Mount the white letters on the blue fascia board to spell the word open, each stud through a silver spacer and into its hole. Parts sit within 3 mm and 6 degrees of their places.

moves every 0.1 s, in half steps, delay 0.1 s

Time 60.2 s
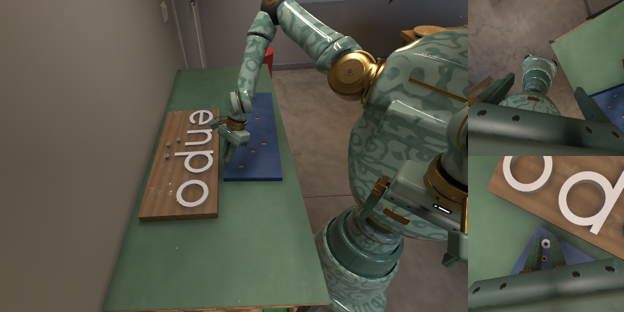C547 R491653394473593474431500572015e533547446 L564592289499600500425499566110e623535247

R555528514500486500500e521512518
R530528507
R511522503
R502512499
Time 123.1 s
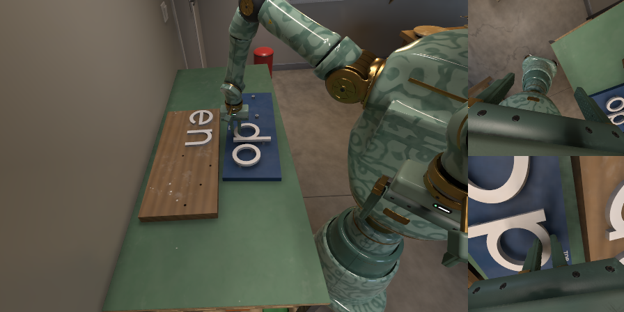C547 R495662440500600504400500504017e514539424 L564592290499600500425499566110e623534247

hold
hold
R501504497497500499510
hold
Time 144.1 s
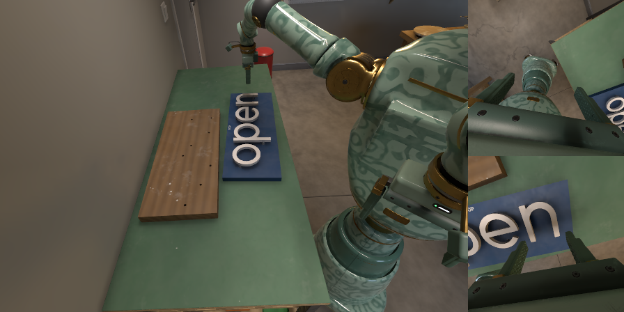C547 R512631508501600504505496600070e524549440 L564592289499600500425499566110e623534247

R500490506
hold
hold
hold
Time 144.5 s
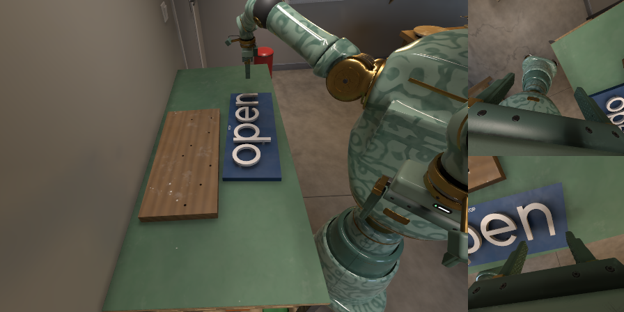C547 R512629509501600504505496600070e524549441 L564592289499600500425499566110e623534247

hold
hold
hold
hold
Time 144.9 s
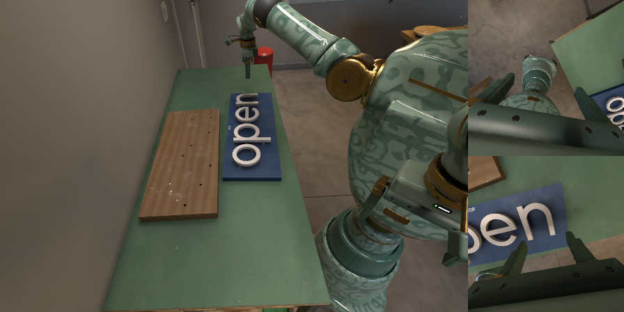C547 R512629509501600504505496600070e524549441 L564592289499600500425499566110e623534247

hold
hold
hold
hold
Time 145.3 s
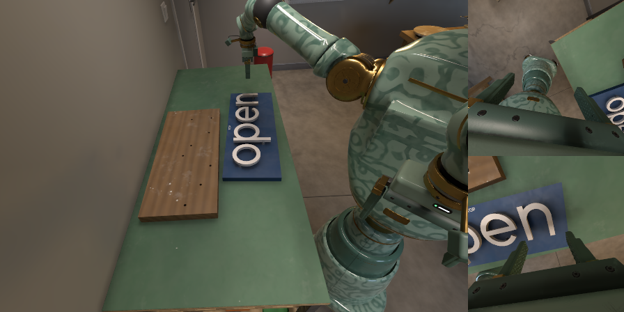C547 R512629509501600504505496600070e524549441 L564592289499600500425499566110e623534247

done
